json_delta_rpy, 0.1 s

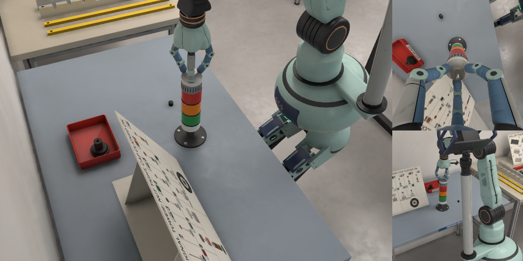R 425 55 1034, -1 0 -100, -55 83 0, 33, tips 0 -24 146, 21 12 146, -21 12 147. Base. Camera 768 804 1712, -29 -61 -74, -91 41 2

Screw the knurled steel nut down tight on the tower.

{"arm": {"rotation": {"roll": 0.3, "pitch": -0.2, "yaw": 12.0}}}
